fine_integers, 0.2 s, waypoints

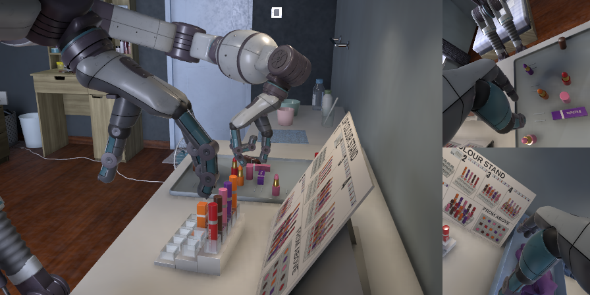R 582 -280 253, 0 0 -100, 100 0 0, 119, tips 21 -14 152, 30 130 154, 6 130 155. L 627 272 101, 15 -2 -99, 91 39 13, 17, tips 22 -32 153, 23 -85 155, 8 -54 92. Base. Camera 793 -796 462, -22 93 -30, 97 23 0
58163,-27996,25284,22189,22183,-30,11900,2129,-1360,15190,2994,12960,15360,575,13027,15451,62713,27214,10089,16684,25000,963,1706,2153,-3187,15349,2299,-8450,15507,808,-5415,9244,0,0,0

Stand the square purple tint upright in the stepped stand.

58147,-28008,25253,22211,22209,-4,11900,2124,-1353,15192,2996,12954,15362,572,13023,15453,63767,31366,8979,20138,24463,1622,1702,2170,-3140,15347,2287,-8431,15501,798,-5432,9254,-14,-9,5
